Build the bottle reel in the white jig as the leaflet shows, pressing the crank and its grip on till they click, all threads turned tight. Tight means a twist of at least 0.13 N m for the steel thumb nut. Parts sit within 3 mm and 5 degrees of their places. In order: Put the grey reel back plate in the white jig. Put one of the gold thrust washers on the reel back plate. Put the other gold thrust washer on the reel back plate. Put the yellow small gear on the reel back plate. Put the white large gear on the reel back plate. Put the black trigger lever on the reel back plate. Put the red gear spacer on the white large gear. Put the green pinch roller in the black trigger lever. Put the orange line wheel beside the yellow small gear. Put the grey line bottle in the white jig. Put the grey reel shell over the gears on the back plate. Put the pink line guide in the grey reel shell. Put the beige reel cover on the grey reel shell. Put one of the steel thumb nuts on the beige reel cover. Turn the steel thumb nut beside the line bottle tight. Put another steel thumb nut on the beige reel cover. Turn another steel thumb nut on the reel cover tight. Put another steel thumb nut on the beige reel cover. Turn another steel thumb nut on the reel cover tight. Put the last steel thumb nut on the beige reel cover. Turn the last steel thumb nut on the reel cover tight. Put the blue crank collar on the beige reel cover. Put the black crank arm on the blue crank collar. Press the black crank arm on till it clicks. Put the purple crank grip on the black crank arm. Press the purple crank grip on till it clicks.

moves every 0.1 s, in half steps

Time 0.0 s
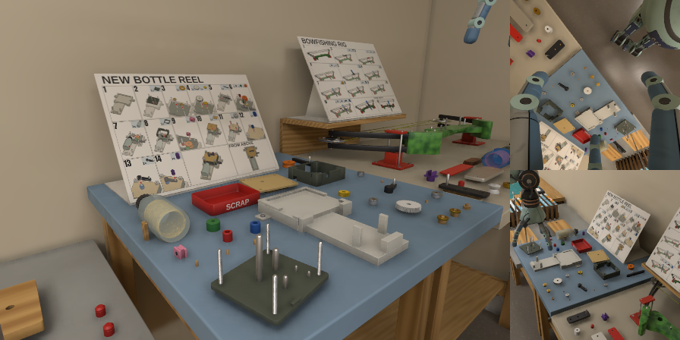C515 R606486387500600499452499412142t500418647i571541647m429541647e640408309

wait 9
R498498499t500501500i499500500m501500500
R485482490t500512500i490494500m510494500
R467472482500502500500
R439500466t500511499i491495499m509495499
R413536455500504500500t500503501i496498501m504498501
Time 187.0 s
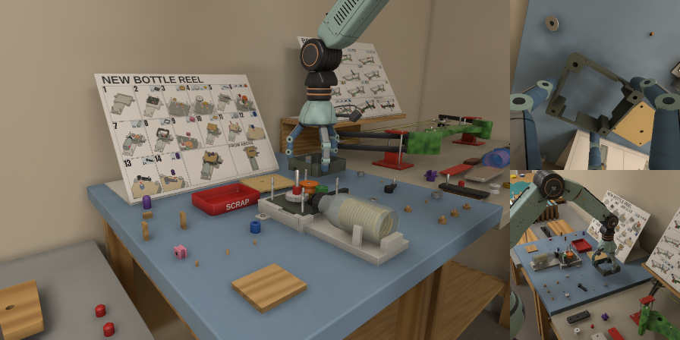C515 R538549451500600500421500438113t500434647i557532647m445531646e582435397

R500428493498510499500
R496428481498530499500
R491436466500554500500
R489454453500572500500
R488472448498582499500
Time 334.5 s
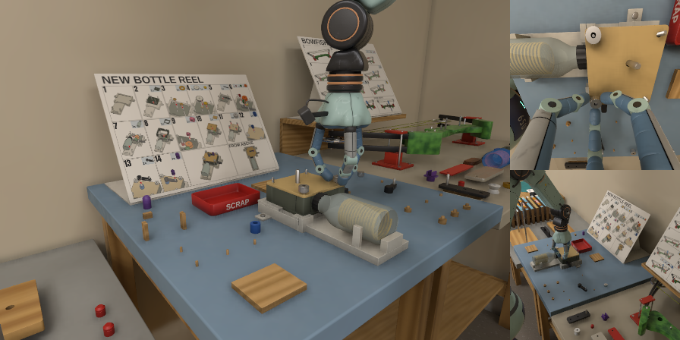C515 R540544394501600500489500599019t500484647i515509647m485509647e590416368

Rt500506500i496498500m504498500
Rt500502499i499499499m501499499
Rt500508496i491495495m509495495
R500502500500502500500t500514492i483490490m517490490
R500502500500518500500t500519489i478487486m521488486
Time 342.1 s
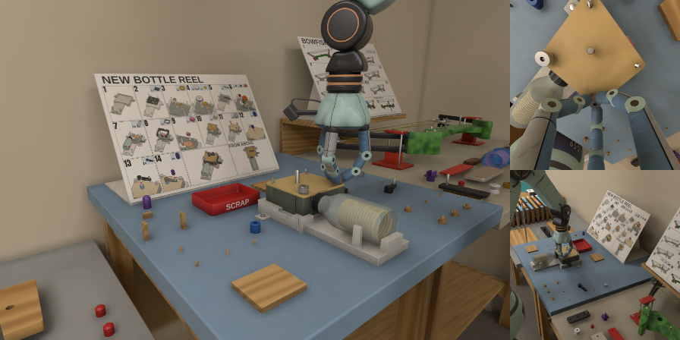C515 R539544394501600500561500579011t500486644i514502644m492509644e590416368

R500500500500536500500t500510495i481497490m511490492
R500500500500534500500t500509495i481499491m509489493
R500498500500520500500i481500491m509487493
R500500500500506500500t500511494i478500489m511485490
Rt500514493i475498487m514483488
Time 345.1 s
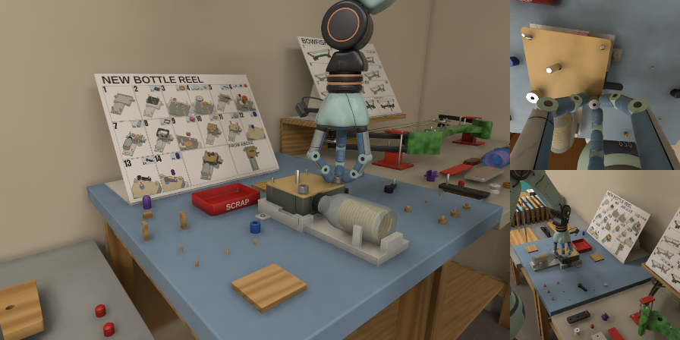C515 R539544394500600500596500527019t500481645i514509644m488511644e590416368

R500500500i508504502m488503502
Rt500496501m491502502
Rt500502501i499499501m500498501
Ri498498501m502498501
R500500500500492500500t500504501i497498501m503498501
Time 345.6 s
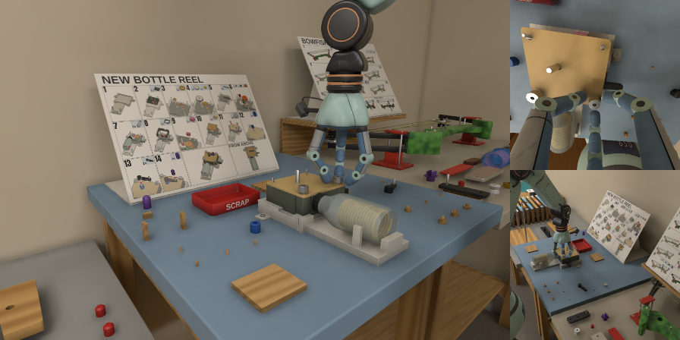C515 R539544394500600500596500527028t500478646i518511646m480511647e590416368

R500500500500458500500t500504500i497498500m504498500
R500498500500422500500t500503499i496498498m505498498
R500498500500404500500t500510495i487492493m514492493
R500500500500402500500t500504499i495497498m506497498
R502500501500402500500t500510496i488493494m512493494
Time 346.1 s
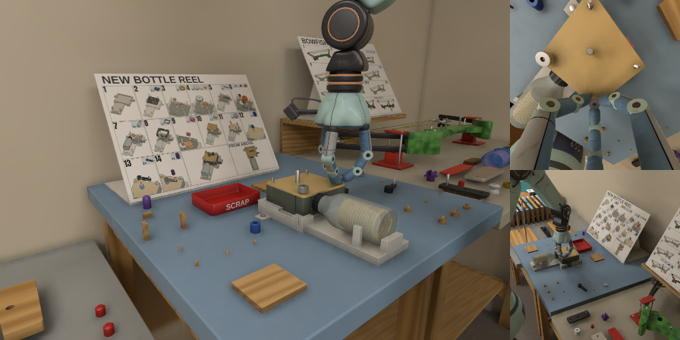C515 R539544394500600500550500586014t500484645i512508644m487506644e590416368

R502498501501408498500t500517492i480488487m520490487
R500500500500442500500t500517491i480487486
R498500499498480499500t500511494i487488491m516496491
Rt500504498i497490497m509502497
R500500500500500500500t500503499i499490498m508504498
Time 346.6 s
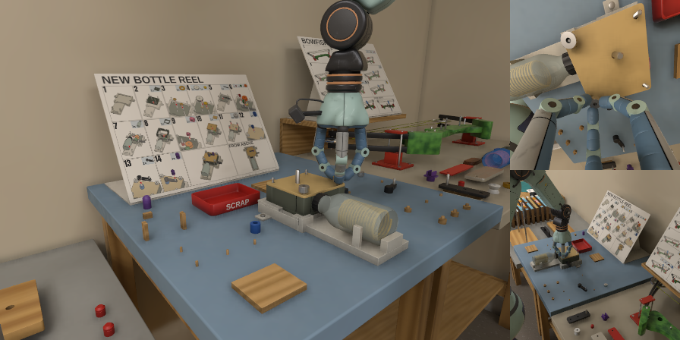C515 R539544394501600499518500598012t500485645i510510644m487504644e590416368

Rt500502499i500491498m508504498
Rt500505498i497490496m510502497
Rt500512493i488486490m514493491
Rt500518489i481483484m519488486
Rt500518489m519487486
hold
Rt500518490m518487487
R501500498500502500500
R501500498500514500500m517487488
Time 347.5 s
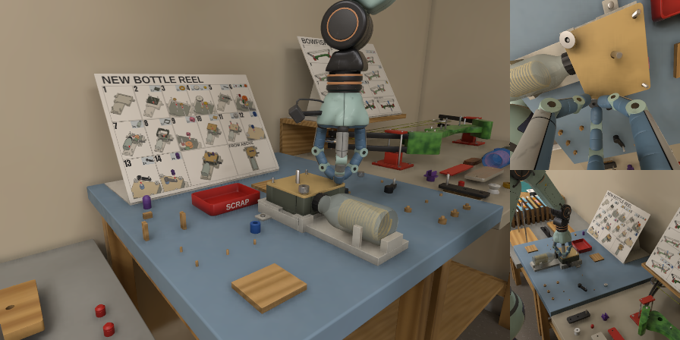C515 R539544394501600500519500598010t500485645i510508644m491508643e590416368

R501500498500528500500
R501500498500536500500
R499500497500538500500
R498500499500538500500i481484485m514485488
R498500499500538500500
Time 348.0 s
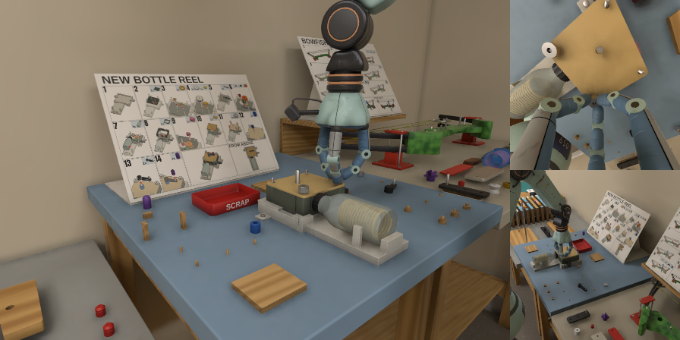C515 R540544394501600499548500588010t500485645i512505644m494509643e590416368

R498500499500538500500m512484489
R497500501500536500500i478487484m510483489
R497500501500536500500i477488484m509482490
R497500501500536500500i476490484m507481490
R498500499500524500500t500520488m507480490
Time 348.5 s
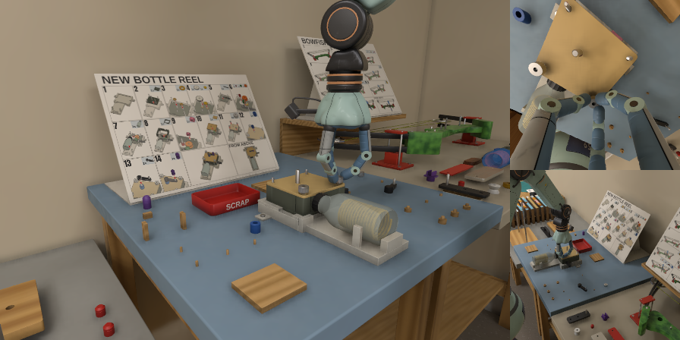C515 R539544394501600499574500567010t500485645i511501643m494510643e590416368

Ri481493487m510478488
Ri482495489m510477487
hold
Ri482496490m510475487
R502502497500508500500
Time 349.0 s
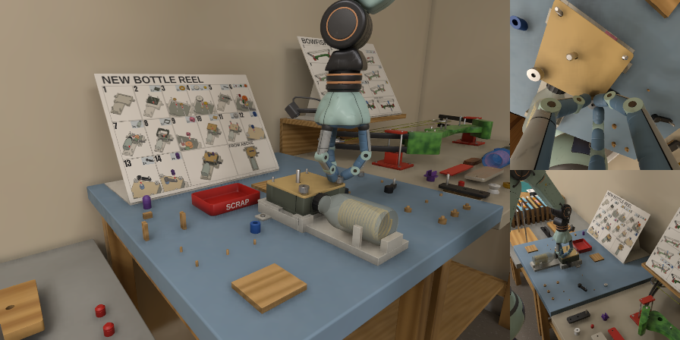C515 R539544394501600499577500564009t500485645i510501642m493511643e590416368

R502502497500524500500t501520488i482498490m509474486
R500502496500528500500
Rt501520488i482499491m508472486
Rt501521487i482500491
hold
Rt501520488i482501491m508471485
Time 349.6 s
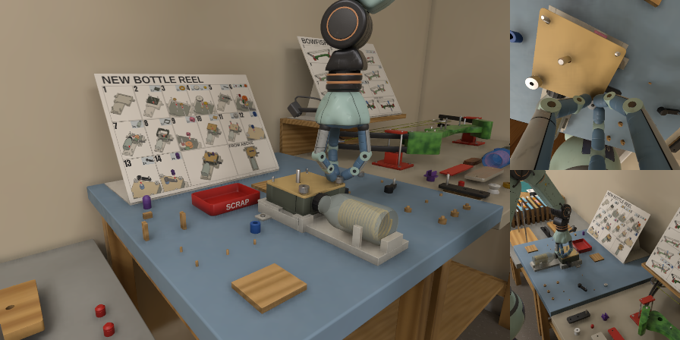C515 R539544394501600500585499552008t500486644i509501642m493511643e590416368

Rt501510495i492499496m507486493
R502502497500498500500t500499500i500499500m501500500
R502502497500496500500t500498500i502501500m498501500
Rt500496500i503502500m496502500
Rt500493500i506507501m490502501
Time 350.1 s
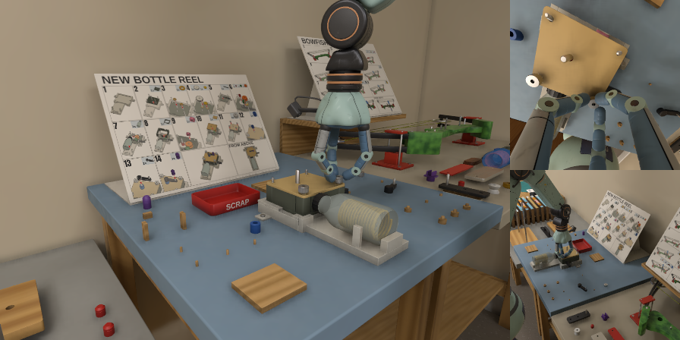C515 R539544394501600500584499554015t500482645i513502642m492513643e590416368

R501502498t500491502i509510503m487503503
Rt500494502i511511504m488500503
Ri506507503
hold
R500486500500498500500i499501500m499499500
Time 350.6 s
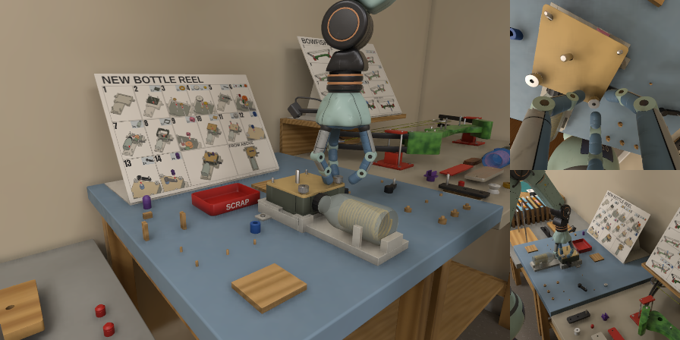C515 R540544394501600500584499554035t500475647i523513647m479513646e590416368

R501460503500496500500i499500500m499499500
R510452518500478500500
R524466545498450499500
R531484567498428499500
R534498573500420500500
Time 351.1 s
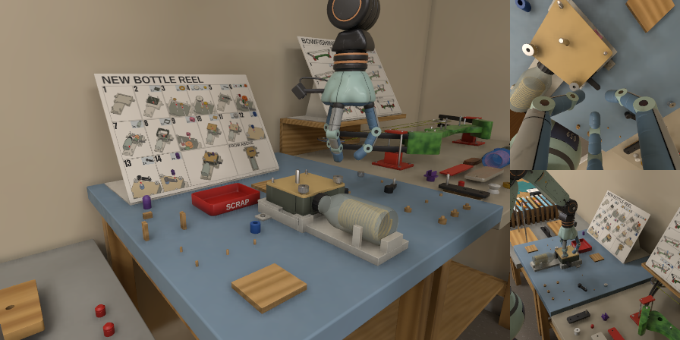C515 R545535404500600499555501584035t500475647i522513646m478512646e596413367

R538506575503416499500
R538508575503414499500
R538508575501414498500
R535508576501414498500
R537508577501414498500
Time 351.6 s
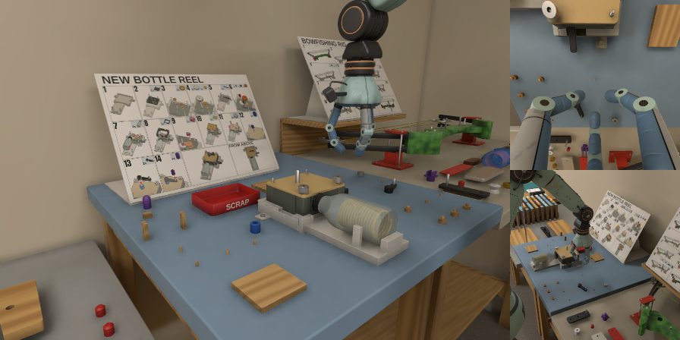C515 R555537425500600499478501597035t500475647i522513646m478512646e597416375

R536506574502414501500
R538508575502412501500
R536508574503416499500
R535508576501416498500
R536508574501414498500
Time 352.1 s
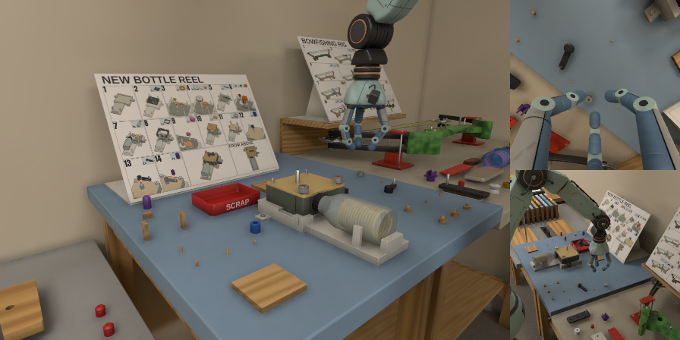C515 R564539444500600499418500558035t500475647i522513646m478512646e597421386

R532518562503428499500
R520534543503450499500
R511534524503472499500
R504518509
R500504500501498498500
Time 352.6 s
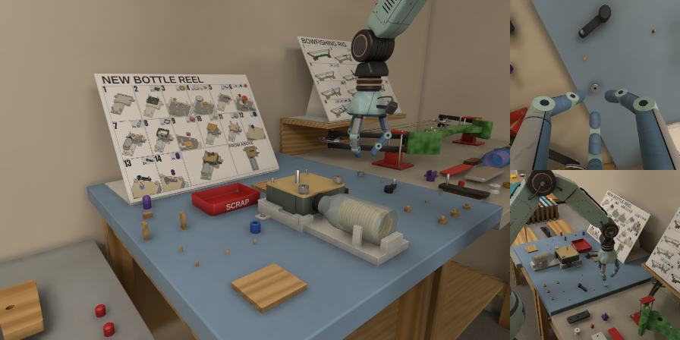C515 R569546455500600500402500520035t500475647i522513646m478512646e597426394

hold
R500500500500500500500
hold
hold
R500520500t500502499i498499499m502499499
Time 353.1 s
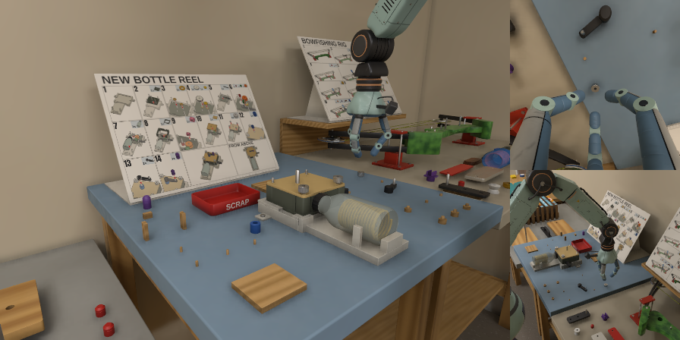C515 R569546455500600500402500520035t500475647i522513646m478512646e596426394

R497540501t500505498i495497498m505497498
R497548501t500502500i499499500m501499500
R499548502t500503499i496498499m504498499
R499540502i497498499
R500528500t500500501i499500500m501500500
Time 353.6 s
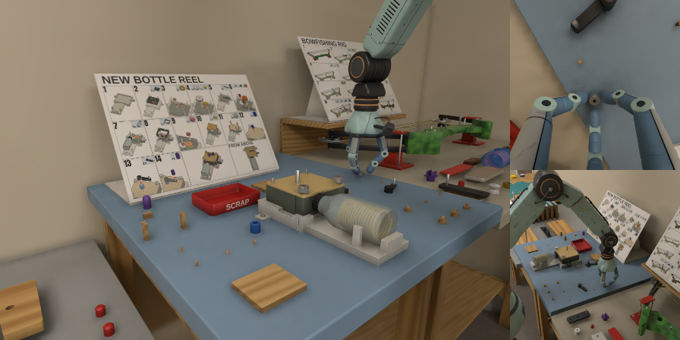C515 R569558455500600500402500520025t500479645i517510645m483510645e594431400

R501516498t500502500i497498500m502499500
Rt500499501i501500501m499500501
Rt500498501i503501502m498501502
Ri503502501
Rt500504501i497499501m503499501
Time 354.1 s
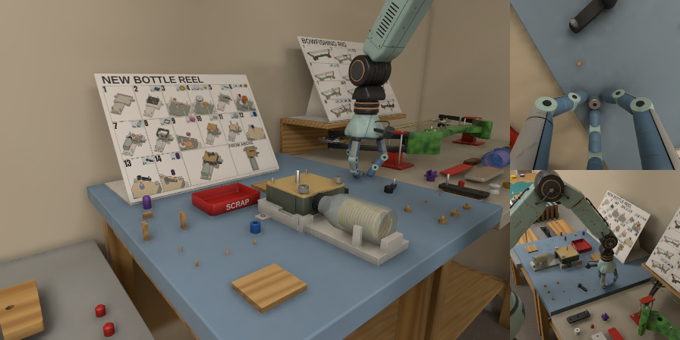C515 R569559455500600500402500520028t500477647i519511647m481511647e593432401

Rt500505500i496498500m504498500
Rt500506500m505497500
Rt500506500i495497500m505497500
Rt500506500m505497500
Rt500506500i496497500m505497500
